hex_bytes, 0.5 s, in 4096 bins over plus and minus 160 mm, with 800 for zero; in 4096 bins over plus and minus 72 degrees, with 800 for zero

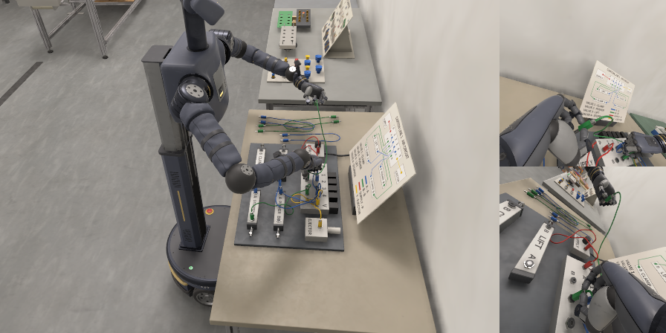R 191 1178 1272, 10 99 5, 43 -9 90, 0, tips 18 37 102, 18 58 106, 7 45 63, -10 42 56, -22 42 51. L 249 1044 1580, -8 34 -94, -100 0 8, 2, tips 19 -34 106, 19 -57 108, 6 -45 63, -10 -43 56, -22 -42 51. Base. Camera 1250, -3 66 75, 100 4 0

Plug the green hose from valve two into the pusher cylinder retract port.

8217E17FD800800800FE6800800800800800800800800800800800800800800800800800800800800800FFF800800800800800800800800800800800800800800800800800800
